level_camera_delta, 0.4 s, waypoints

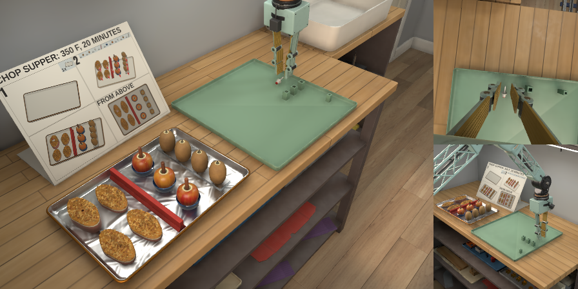R 225 674 1190, 8 99 7, 69 0 -72, 30. Camera 728, -1 65 76, 100 1 0

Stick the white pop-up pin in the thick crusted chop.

R492488493524500474500
